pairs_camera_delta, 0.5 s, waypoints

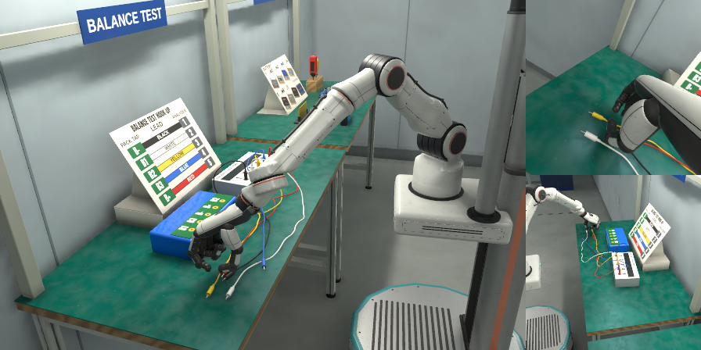R -124 255 1179, -1 98 22, -96 -7 26, 6, tips 25 47 155, 25 87 157, 9 61 105, -14 57 94, -31 56 85. Base. Camera 756, -5 -91 -42

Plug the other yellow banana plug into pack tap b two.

position x=-3 y=+13 z=+10 rotation rx=-0.5 ry=-0.3 rz=-0.4 grip=-1 thumb thumb_x=+0 thumb_y=+0 thumb_z=+0 index index_x=+0 index_y=+0 index_z=+0 middle middle_x=+0 middle_y=+0 middle_z=+0 ring ring_x=+0 ring_y=+0 ring_z=+0 little little_x=+1 little_y=+0 little_z=+0 | base forward=+0 left=+0 turn_left=+0.0
